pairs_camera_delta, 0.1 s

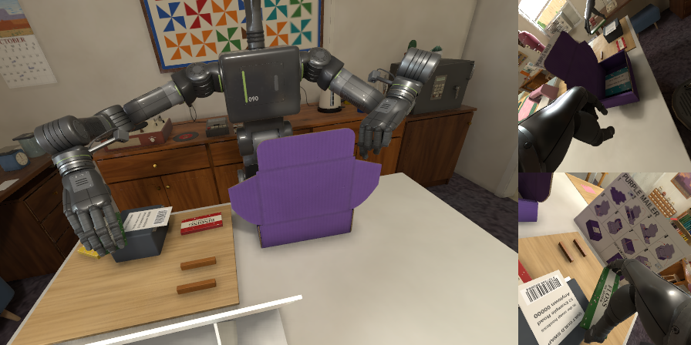R -318 123 523, 11 87 47, 57 34 -75, 96, tips 15 -23 117, 21 115 119, 4 116 119, -12 115 117, -27 104 102. L 295 -54 630, 10 87 49, 87 -32 38, 14, tips 15 -27 125, 15 -67 125, 6 -43 74, -10 -40 66, -21 -39 60. Base. Camera 458, -10 -87 -49

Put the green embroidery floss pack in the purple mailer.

R: position x=+45 y=-22 z=+17 rotation rx=-0.7 ry=-6.2 rz=-3.6 thumb thumb_x=-4 thumb_y=+5 thumb_z=+1 index index_x=+0 index_y=-9 index_z=+4 middle middle_x=+1 middle_y=-5 middle_z=+1 ring ring_x=+0 ring_y=-6 ring_z=+2 little little_x=-1 little_y=+3 little_z=-2 | L: position x=+0 y=+0 z=+0 rotation rx=-0.1 ry=+0.0 rz=+0.0 grip=-1 thumb thumb_x=+0 thumb_y=-1 thumb_z=+0 index index_x=+0 index_y=+0 index_z=+0 middle middle_x=+0 middle_y=+0 middle_z=-1 ring ring_x=+0 ring_y=+0 ring_z=-1 little little_x=+1 little_y=+0 little_z=-1 | base forward=+0 left=+0 turn_left=+0.0
